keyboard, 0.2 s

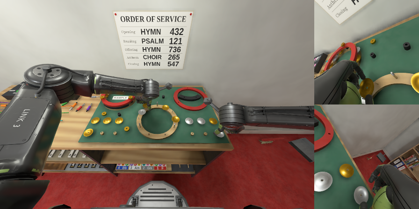R 316 463 270, -2 100 0, 87 2 49, 30, tips 16 16 107, 16 78 107, 6 44 74, -10 41 66, -21 39 60. L -63 457 432, -1 100 -1, 48 0 -88, 23, tips 16 -20 106, 17 -73 108, 6 -44 65, -10 -42 57, -22 -41 52. Base. Head 0 46. Camera 515, 0 72 70, 100 0 0

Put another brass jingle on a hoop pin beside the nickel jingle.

R> d1 f1 x1 L> d10 f3 w11 e2 x15
